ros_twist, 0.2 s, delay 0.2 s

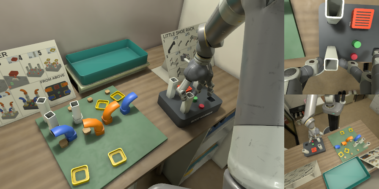R 588 36 170, 1 0 -100, 63 -78 0, 34, tips 0 -31 175, 30 105 172, 0 26 177, -30 95 176. Camera -29 191 706, 73 6 -69, 16 -98 8

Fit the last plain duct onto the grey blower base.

twist: {linear: {x: -0.031, y: 0.123, z: 0.109}, angular: {x: 0.03, y: -0.01, z: 0.17}}
gripper: {position: 0.041}
thumb: {thumb_x: 0.000, thumb_y: 0.000, thumb_z: 0.000}
index: {index_x: 0.000, index_y: 0.050, index_z: -0.038}
middle: {middle_x: 0.000, middle_y: 0.000, middle_z: 0.000}
ring: {ring_x: 0.000, ring_y: 0.060, ring_z: -0.037}
